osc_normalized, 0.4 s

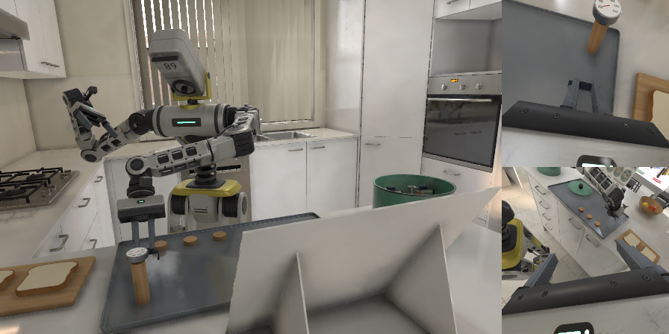R 260 -257 308, 33 76 -56, 91 -11 40, 110. L 625 103 71, 56 32 -76, 49 -87 0, 23. Base. Camera 1267 540 430, -94 -24 -23, -24 97 -4

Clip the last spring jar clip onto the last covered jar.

[0.000, 0.000, 0.000, 0.000, 0.000, 0.000, -1.00, -0.218, 0.424, 0.212, 0.001, 0.005, -0.058, 1.00, 0.000, 0.000, 0.000]
